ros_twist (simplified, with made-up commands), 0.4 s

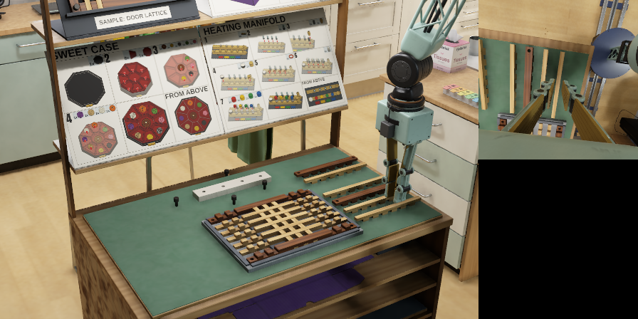R 535 195 70, 0 0 -100, -100 -1 0, 22. Base. Camera -620 1306 950, 78 -43 -45, -49 -87 0

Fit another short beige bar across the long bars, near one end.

twist: {linear: {x: 0.000, y: 0.000, z: -0.047}, angular: {x: 0.00, y: 0.00, z: 0.00}}
gripper: {position: 0.022}
cmd_vel: {linear: {x: 0.000, y: 0.000}, angular: {z: 0.000}}
